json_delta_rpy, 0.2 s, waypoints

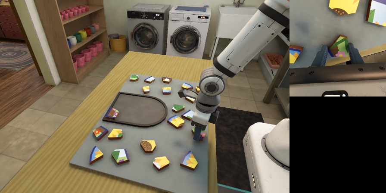R 358 23 35, 0 0 -100, -26 -97 0, 47. Camera 423 511 539, 23 -77 -60, -96 -28 -1

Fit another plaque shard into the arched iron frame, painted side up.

{"arm": {"position": {"x": 2.3, "y": -0.5, "z": 13.3}, "rotation": {"roll": 0.4, "pitch": -0.2, "yaw": -0.5}, "grip": 0.38}}
